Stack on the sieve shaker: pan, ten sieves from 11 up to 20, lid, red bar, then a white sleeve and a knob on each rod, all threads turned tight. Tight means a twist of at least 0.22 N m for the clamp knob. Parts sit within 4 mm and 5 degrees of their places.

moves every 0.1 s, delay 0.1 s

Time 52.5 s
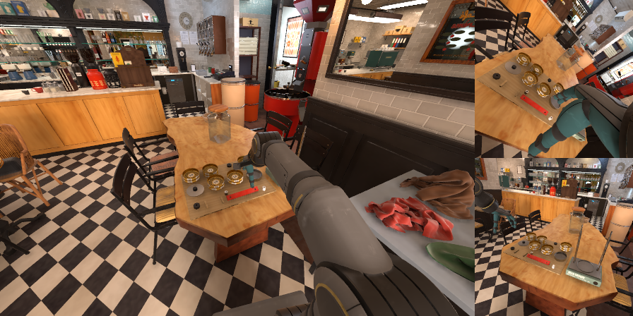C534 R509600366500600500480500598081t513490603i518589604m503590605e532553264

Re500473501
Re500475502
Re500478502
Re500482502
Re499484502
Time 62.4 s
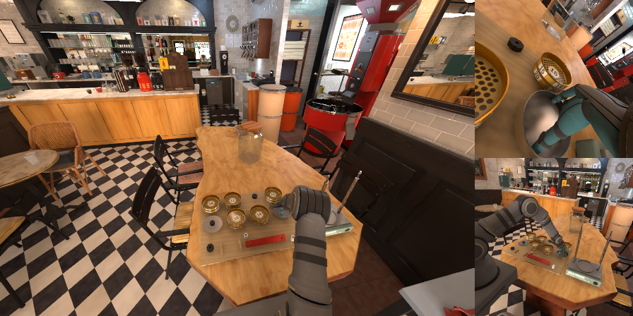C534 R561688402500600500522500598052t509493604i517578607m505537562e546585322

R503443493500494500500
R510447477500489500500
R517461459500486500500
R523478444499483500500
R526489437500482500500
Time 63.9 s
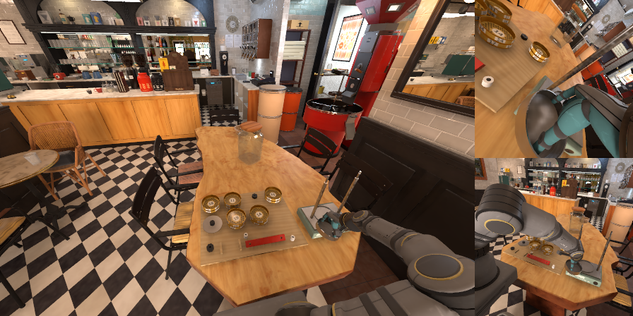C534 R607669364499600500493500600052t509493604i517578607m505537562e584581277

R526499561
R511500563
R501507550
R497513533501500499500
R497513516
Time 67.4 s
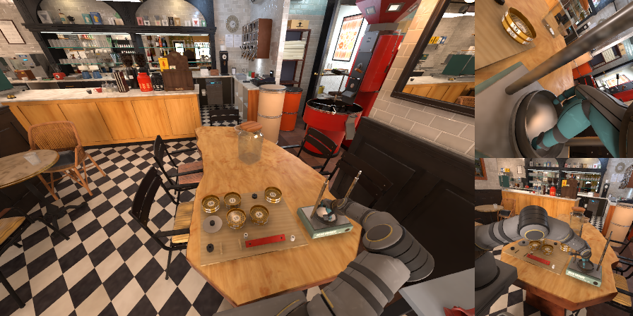C534 R613677388518598507494494600047t513498605i513579605m505537562e583591297

R501470466t501520500i501480500m500500498
R494480449500499501500t500501500i500501500m500500501
R483492442499498502500t500497499m500500501
R467501446499497502500
R453505456498496502500
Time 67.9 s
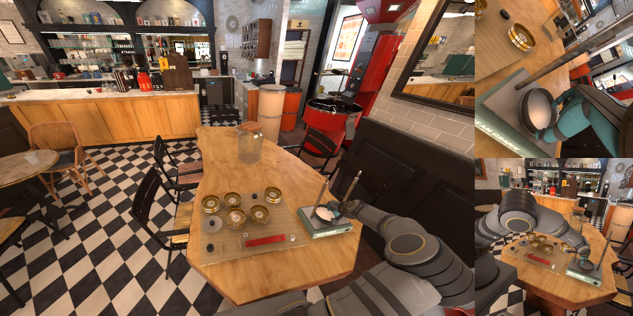C534 R611667371518598508493493600040t513504605i513576606m505537562e582577279

R441506474498496503500
R434507490498495503500
R433507509498495503500
R435506523498495503500
R438505532498495503500
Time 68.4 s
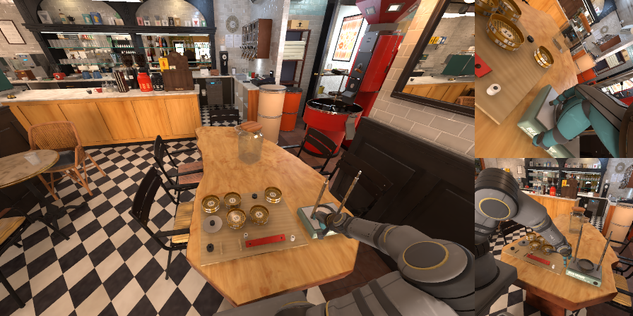C534 R588669363515599507488495599044t513501604i513578605m505537563e576571278

R439505535498495504500
R440505536498495503500
R440506536498495503500
R439505536498495503500
R439505536498495503500
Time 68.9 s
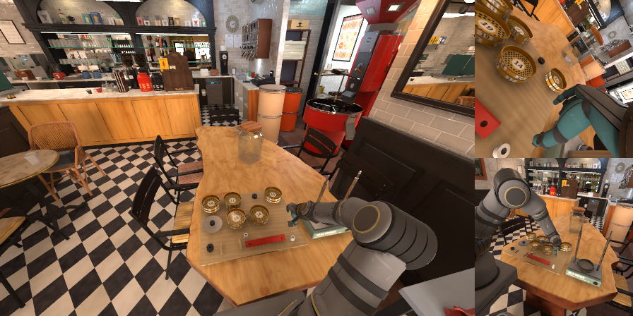C534 R560672378509599504480498598044t513501604i513578605m505537563e562569299

R439505536498495503500
R440506536499495503500
R440505536499495503500
R440506535499496503500
R439505536499496502500
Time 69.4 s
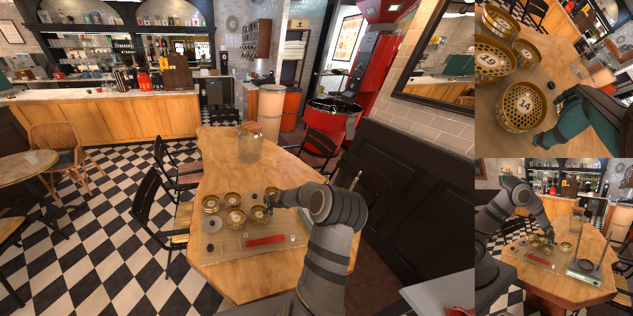C534 R534674393504600502473499596044t513501604i513578605m505537563e547574313

R439505535499496502500
R439505536499496502500
R440505535500496502500
R441505535500497502500
R444505533
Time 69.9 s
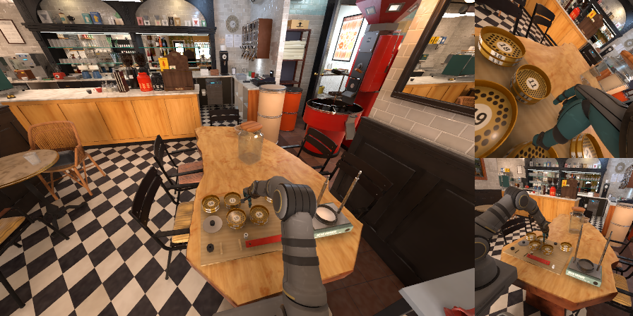C534 R508676409501600500468500595044t513501604i513578605m505537563e529585323

R455506527500499501500
R467507519
R483505511
R493502505
hold
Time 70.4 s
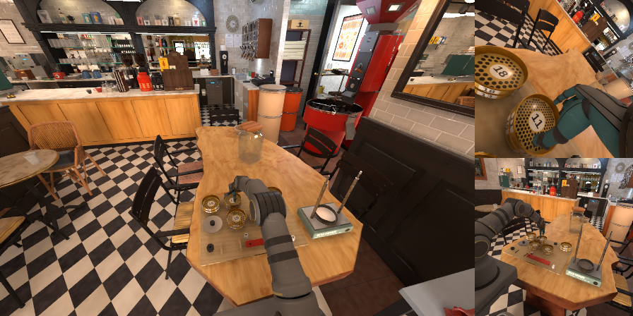C534 R492679418500600499466501594044t513501604i513578605m505537563e520595327

hold
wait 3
R502500500
hold
hold
hold
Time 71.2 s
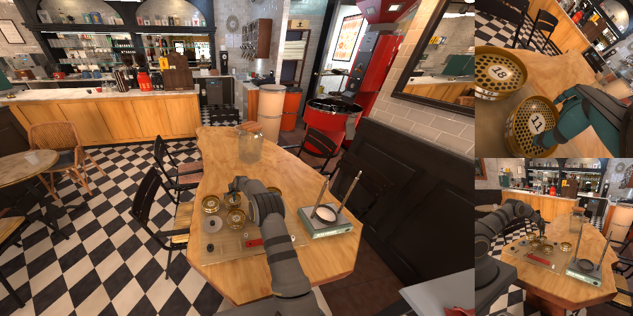C534 R492679418500600500466500594044t513501604i513578605m505537563e520595327

R500507499
R500514498
R500519498
R500517499
hold
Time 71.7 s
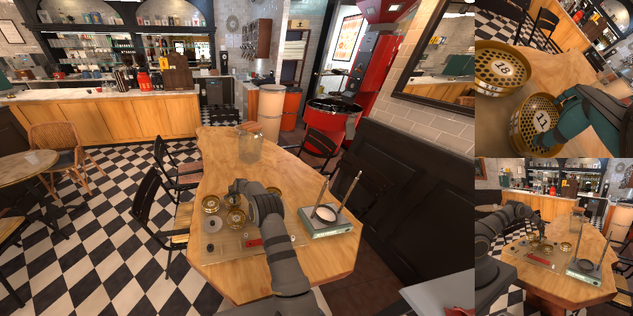C534 R492684417500600500466500594044t513501604i513578605m505537563e520598328

hold
R501500500
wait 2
Rt498488498i505506500
Rt497486498i505513498
Ri505513497
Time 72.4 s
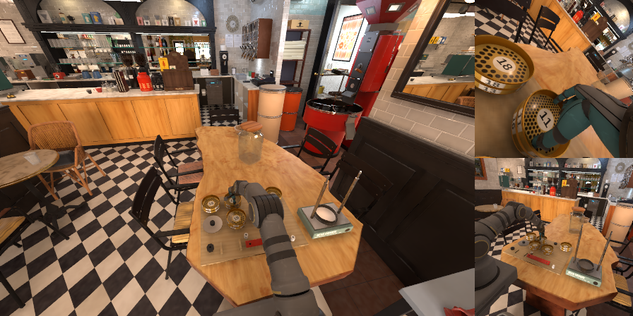C534 R492686417500600500466500594051t512496604i516581606m505537563e520599329

Rt497488496i504517494
Rt497487495i504517494
Rt497485494i504517494
Rt495483493
Rt492482492i500517493
